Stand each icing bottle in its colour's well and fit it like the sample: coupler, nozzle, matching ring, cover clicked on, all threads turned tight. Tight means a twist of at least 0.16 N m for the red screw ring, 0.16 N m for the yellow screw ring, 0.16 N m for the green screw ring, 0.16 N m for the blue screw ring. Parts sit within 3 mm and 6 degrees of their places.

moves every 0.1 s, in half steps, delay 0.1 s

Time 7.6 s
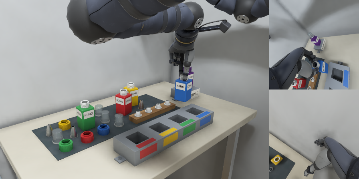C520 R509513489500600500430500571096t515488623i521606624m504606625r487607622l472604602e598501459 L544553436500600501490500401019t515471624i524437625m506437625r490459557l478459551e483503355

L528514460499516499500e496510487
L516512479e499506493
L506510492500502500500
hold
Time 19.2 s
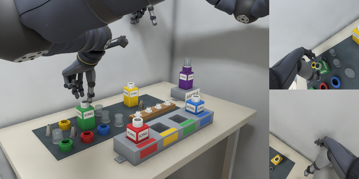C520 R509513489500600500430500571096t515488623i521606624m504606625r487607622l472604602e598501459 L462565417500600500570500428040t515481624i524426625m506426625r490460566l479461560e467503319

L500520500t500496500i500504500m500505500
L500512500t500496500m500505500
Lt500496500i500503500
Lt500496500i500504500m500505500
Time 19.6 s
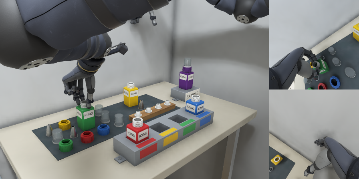C520 R509513489500600500430500571096t515488623i521606624m504606625r487607622l472604602e598501459 L462570416500600500570500428028t515475624i524431625m507433625r490460566l479461560e468505320

Lt500496500m500505500
Lt500501500i500504500
Li500504501m500499500
hold
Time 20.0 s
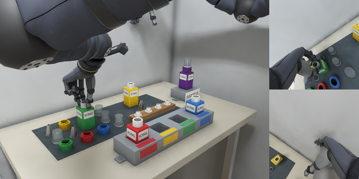C520 R509513489500600500430500571096t515488623i521606624m504606625r487607622l472604602e598501459 L462569416500600500570500428023t515473625i524435625m507436626r490460566l479461560e468505319

L500496500i500505500
L503482500t500492499i499502499m499505499r500500499l500500499
L510464499t501487497i499504498m499508498r500500497l500500497
L534442498500498500500t501490498i499502499m500506499l501500497
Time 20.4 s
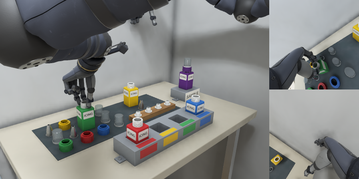C520 R509514489500600500430500571096t515488623i521606624m504606625r487607622l472604602e598501459 L462568416500600500570500428022t515474625i524438626m507436626r490460566l479461560e468504319

L564432495i500502499r500500497e491476508
L589442493t500497500i500502500m500502500r500500497l501499497
L599460495499498499500t499503502i500501501m500502501r500500503l500500503
L567480498t499501502i500502501m500503501
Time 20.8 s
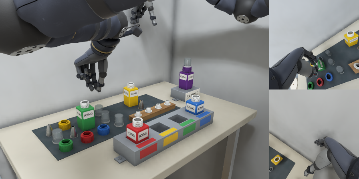C520 R509513489500600500430500571096t515488623i521606624m504606625r487607622l472604602e598501459 L475555415500600501570501429008t516464623i523441624m506442624r490460563l479461556e466501320

L524496499t499500502i500503501m500504501
Lt500496500i500505500m500505500r500500501
Lt500494500i500506500m500505500
Lt500494500i500506500
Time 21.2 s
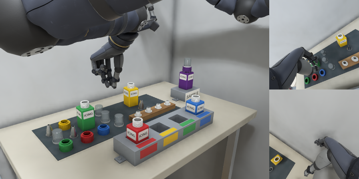C520 R509514489500600500430500571096t515488623i521606624m504606625r487607622l472604602e598501459 L483553415500600500571500430004t515464625i523444626m506446626r490460566l479461560e467502323

Lt500495500
L497498500i500501500m500499500
L484494501500504500500t500505500i501493500m500493500
L466496502500510500500t500516500i502483500m500482500
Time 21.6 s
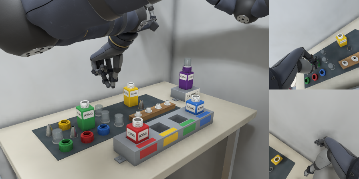C520 R509513489500600500430500571096t515488623i521606624m504606625r487607622l472604602e598501459 L483553415500600500571500430000t515459625i524449626m506449626r490460566l479461560e467502323

L442510502500520500500t500521500i501478500m500478500
L428524502500526500500t500517499i500482499
L428536502501528501500i499490499
L440542504501524501500
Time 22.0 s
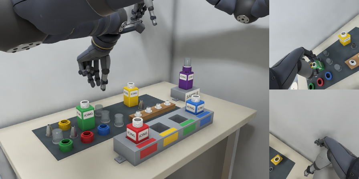C520 R509513489500600500430500571096t515488623i521606624m504606625r487607622l472604602e598501459 L472555416500600499561499421034t515477625i525429626m506428626r490460566l479461560e465500318

L460538502500516500500
L479530501500510500500
L492518500
L500510500
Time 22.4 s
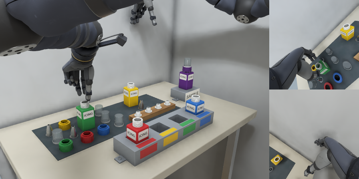C520 R509514489500600500430500571096t515488623i521606624m504606625r487607622l472604602e598501459 L462563416500600500550500413041t515481624i524425625m506425626r490460566l479461560e465500316

hold
hold
hold
L499510499t500495500i500505500m500506499
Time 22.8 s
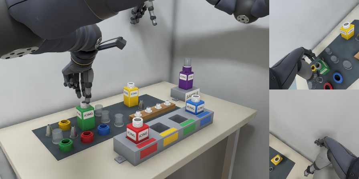C520 R509513489500600500430500571096t515488623i521606624m504606625r487607622l472604602e598501459 L462564416500600500549500413041t515481624i524425625m506425626r490460566l479461560e466501316

L499522499
L500524500e503504503
L500520500t500496500i500505500m500505500
hold
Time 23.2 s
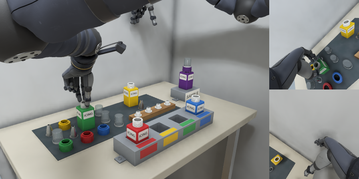C520 R509513489500600500430500571096t515488623i521606624m504606625r487607622l472604602e598501459 L462568416500600500549500413031t515476624i524430625m506431625r490460566l479461560e466502316

L500504500t500497500i500504500m500504500
L500500500t500497500i500505500m500505500
Lt500497500
Lt500501500i500505500m500499500
